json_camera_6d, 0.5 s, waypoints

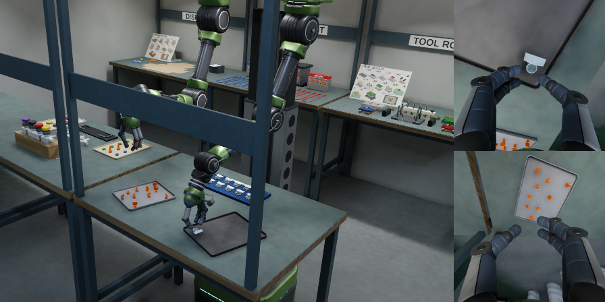R -403 -22 1841, -4 93 37, 85 23 -47, 26, tips 0 -22 145, 12 21 147, -12 21 147. L -121 270 1647, -2 91 42, -61 32 -73, 25, tips 0 22 145, 12 -21 147, -12 -21 146. Base. Camera 1727, 4 -93 -37
{"right": {"position": [-0.403, -0.022, 1.841], "rotation": [0.522, -0.299, 0.799, 0.852, 0.225, -0.473], "gripper": 0.026, "thumb": [0.000, -0.022, 0.145], "index": [0.012, 0.021, 0.147], "middle": [-0.012, 0.021, 0.147]}, "left": {"position": [-0.121, 0.270, 1.647], "rotation": [0.794, 0.269, -0.544, -0.607, 0.318, -0.728], "gripper": 0.025, "thumb": [0.000, 0.022, 0.145], "index": [0.012, -0.021, 0.147], "middle": [-0.012, -0.021, 0.146]}, "base": [0.000, 0.000, 0.000]}

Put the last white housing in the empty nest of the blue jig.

{"right": {"position": [-0.403, -0.022, 1.842], "rotation": [0.522, -0.299, 0.799, 0.852, 0.226, -0.472], "gripper": 0.026, "thumb": [0.000, -0.022, 0.145], "index": [0.012, 0.021, 0.147], "middle": [-0.012, 0.021, 0.147]}, "left": {"position": [-0.120, 0.273, 1.646], "rotation": [0.847, 0.243, -0.472, -0.531, 0.342, -0.776], "gripper": 0.020, "thumb": [0.000, 0.019, 0.145], "index": [0.012, -0.018, 0.146], "middle": [-0.012, -0.018, 0.146]}, "base": [0.000, 0.000, 0.000]}
